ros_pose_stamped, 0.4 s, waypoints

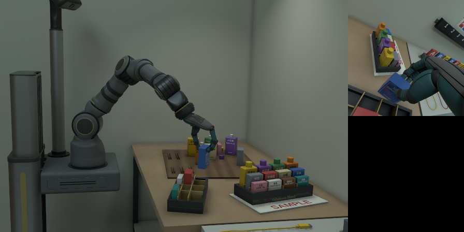R 413 -380 170, 11 14 -98, 84 -54 2, 20, tips 13 23 104, 18 55 105, 3 56 105. Base. Camera 70 -1605 470, 19 97 -16, 98 -19 2
pose: {position: {x: 0.4131, y: -0.3797, z: 0.1697}, orientation: {x: -0.873, y: -0.479, z: -0.081, w: 0.036}}
gripper: {position: 0.0199}
thumb: {thumb_x: 0.0126, thumb_y: 0.0229, thumb_z: 0.1040}
index: {index_x: 0.0182, index_y: 0.0550, index_z: 0.1050}
middle: {middle_x: 0.0035, middle_y: 0.0558, middle_z: 0.1053}
base: {forward: 0.0000, left: 0.0000, turn_left: 0.000}

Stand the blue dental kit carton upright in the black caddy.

pose: {position: {x: 0.3441, y: -0.4423, z: 0.1424}, orientation: {x: -0.816, y: -0.571, z: -0.077, w: 0.044}}
gripper: {position: 0.0048}
thumb: {thumb_x: 0.0134, thumb_y: 0.0307, thumb_z: 0.1021}
index: {index_x: 0.0170, index_y: 0.0504, index_z: 0.1039}
middle: {middle_x: 0.0035, middle_y: 0.0536, middle_z: 0.1047}
base: {forward: 0.0000, left: 0.0001, turn_left: 0.000}
